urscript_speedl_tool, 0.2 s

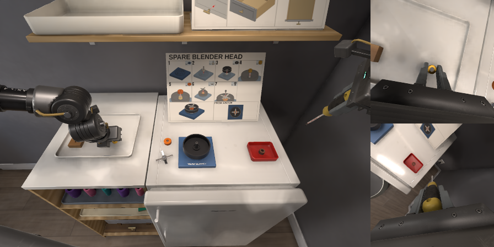R 377 276 326, 11 91 40, 48 -41 78, 33. L -289 551 437, -4 87 49, 100 0 9, 21. Base. Head 12 46. Camera 587, 0 73 69, 100 0 0

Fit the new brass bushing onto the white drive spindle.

speedl(in_tool([0.000, 0.000, 0.000, 0.00, 0.00, 0.00]), a=5) # right
rq_move(255) # right
speedl(in_tool([0.042, 0.080, -0.106, -0.08, 0.00, 0.18]), a=5) # left
rq_move(255) # left
set_base([0.000, 0.000, 0.00])
set_head([0.00, 0.00])
